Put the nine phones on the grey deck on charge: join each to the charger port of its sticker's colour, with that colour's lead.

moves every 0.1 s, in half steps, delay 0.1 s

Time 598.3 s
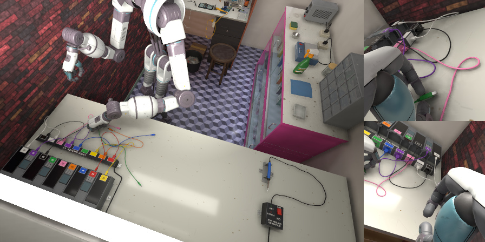C560 R341727459500600500453500412002t524542633i527575635m509554593e376755556 L372775394483598506591513539004t524459633i527424635m509446593e514739433

L507506502
L505506503
L502506501i500500501
hold
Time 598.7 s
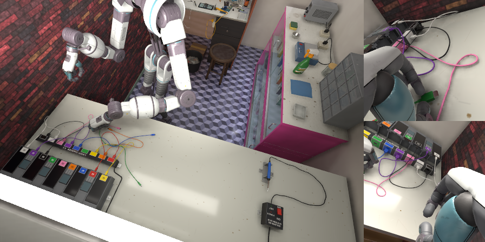C560 R341727459500600500453500412002t524542633i527575635m509554593e376755556 L373776395483598506591513539004t524459633i527424635m509446593e515739433

hold
L501504502
L501500502
L500496500i499500501
L499490498501502498500t500502500i499498501
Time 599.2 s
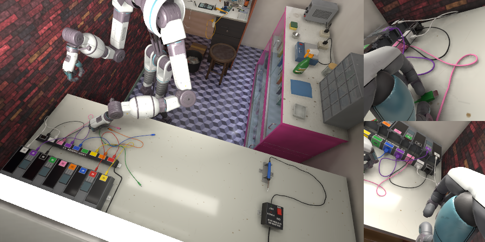C560 R341727459500600500453500412002t524542633i527575635m509554593e376756556 L373776395483598506591513539004t524459633i527424636m509446593e515738433

L499474490503502491500t500504500i499495500
L500460479505500484500i500496499
L501464468505498482500
L503478468504500484500
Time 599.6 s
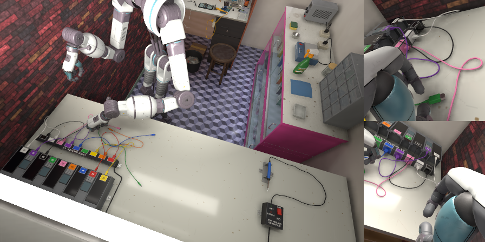C560 R341727459500600500453500412002t524542633i527575635m509554593e376755556 L374770392491599508592505539009t524463633i526420635m509446593e512736428

L502490479503500491500
L501496491
hold
hold
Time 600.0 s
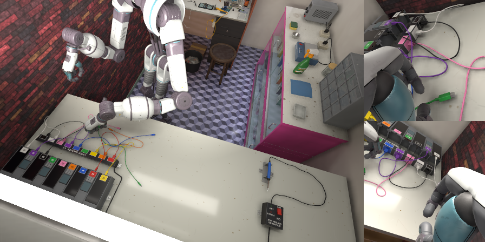C560 R341727459500600500453500412002t524542633i527575635m509554593e376755556 L374768388497599510592499539010t524463633i526420635m509446593e508733424

hold
hold
hold
L498502501
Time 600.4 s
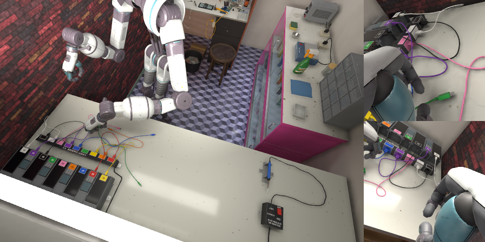C560 R341727459500600500453500412002t524542633i527575635m509554593e376755556 L374768388497599510592499539010t524463633i526420635m509446593e509733424

hold
hold
hold
hold
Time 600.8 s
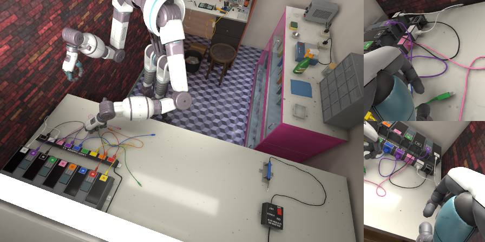C560 R341727459500600500453500412002t524542633i527575635m509554593e376755556 L374768388497599510592499539010t524463633i526420635m509446593e508733424

hold
hold
hold
hold
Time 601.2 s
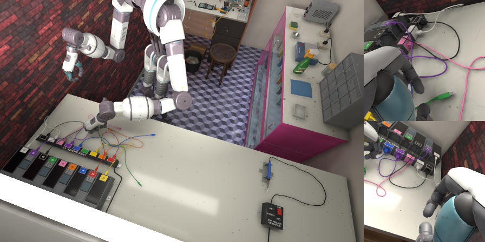C560 R341727459500600500453500412002t524542633i527575635m509554593e376755556 L374768388497599510592499539010t524463633i526420635m509446593e508733424

hold
hold
hold
hold
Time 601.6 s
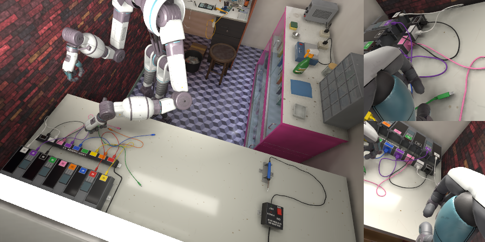C560 R341727459500600500453500412002t524542633i527575635m509554593e376755556 L374768388497599510592499539010t524463633i526420635m509446593e508733424

hold
hold
hold
hold
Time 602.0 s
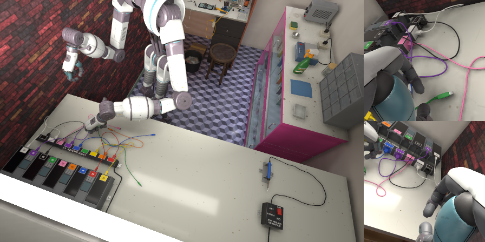C560 R341727459500600500453500412002t524542633i527575635m509554593e376755556 L374768388497599510592499539010t524463633i526420635m509446593e508733424

L492508509500502500500t500499500
L482516518i500501500
L479526521500504500500
L481530518498504501500
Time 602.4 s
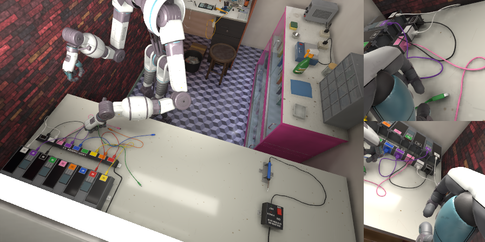C560 R341727459500600500453500412002t524542633i527575635m509554593e376755556 L372771391497599510592499538009t524462633i526420635m509446593e507734425

L486532515
L492528509
L497522503
L501516502
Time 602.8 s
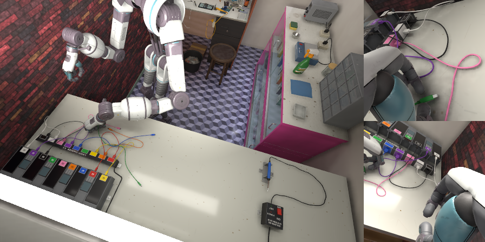C560 R341727459500600500453500412002t524542633i527575635m509554593e376755556 L369777393497599510593499537008t524462633i526421635m509446593e505736427

L501510502
Li500501500
Lt500497499i500504499m500500497
Lt501493498i501507498m500501496
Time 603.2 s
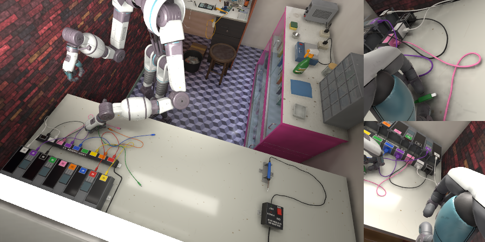C560 R341727460500600500453500412002t524542633i527575635m509554593e376755556 L369778393496599509593500537007t524461632i526422634m509446592e505737428

Lt501490497i502509497m500500496
L500502500t501491497i501508497m500500496
L500498500t501493498i501506498m500500496
L500492500i501506499m500500496
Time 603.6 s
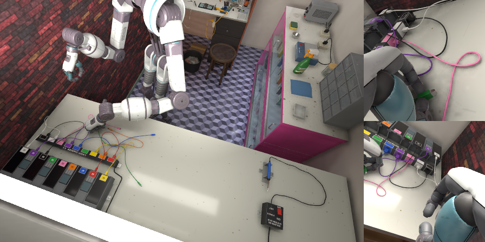C560 R341727459500600500453500412002t524542633i527575635m509554593e376756556 L369778393497599510593499537000t525454630i527429632m509446587e505737428

L500484500t500494498i501507498m500500496
L500474500t500493498i501508498m500500496
L500466500t501492497i501508497m500500496
L500470500t501491497i501509496m500499497
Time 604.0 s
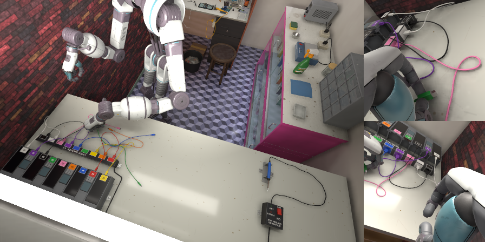C560 R341727459500600500453500412002t524542633i527575635m509554593e376755556 L369773393497599509593500537000t524454631i527430634m509446581e505736426

L500484500t502490496i502509495m500499498
Li502510495m500499498
hold
hold
L501488504484492495500
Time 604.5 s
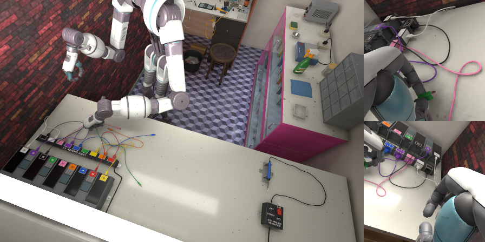C560 R341727459500600500453500412002t524542633i527575635m509554593e376755556 L369771393497599509593499537000t524453632i527430634m509445578e505735426

L500474508465484488500e487514512
L498468515450478482500
L496472516442472476500
L496470514437470471500
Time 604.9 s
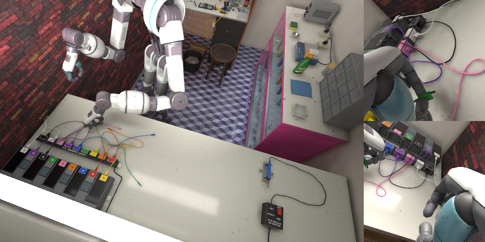C560 R341727459500600500453500412002t524542633i527575635m509554593e376756555 L370767394505599488589501546000t524453632i527430634m509444578e502738428

L493472512438470467500
L493472511446472468500
L497472509458476473500
L498480507474486483500
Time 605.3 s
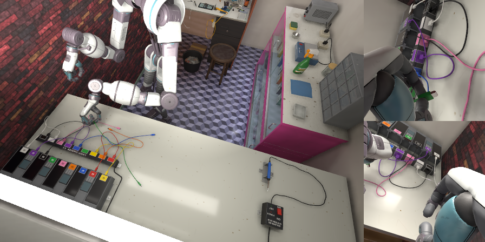C560 R341727459500600500453500412002t524542633i527575635m509554593e376756555 L370761394531583453578506562000t524453632i527430634m509444578e486741431

hold
hold
L502500499499500498500
L500502500502500499500
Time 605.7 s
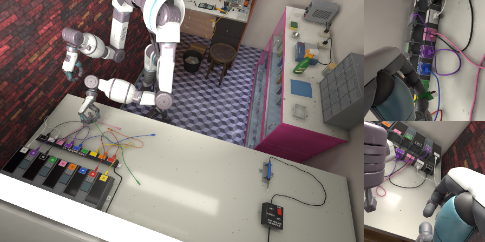C560 R341727459500600500453500412002t524542633i527575635m509554593e376756555 L370758395540574446574508566000t524453632i527430634m509444578e480741431

L501514496508496506500
L503530491516490512500
L506538486522484518500e512512517
L506536486527482525500
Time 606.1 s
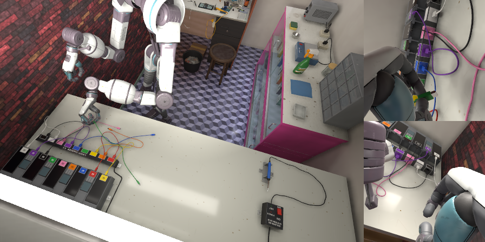C560 R341727459500600500453500412002t524542633i527575635m509554593e376756556 L371761394539579452572507569000t524453632i527430634m509444578e481742432

L506534486527482527500
L506538486525482528500
L506534486520484523500
L505530490514490517500t501492497i501508496
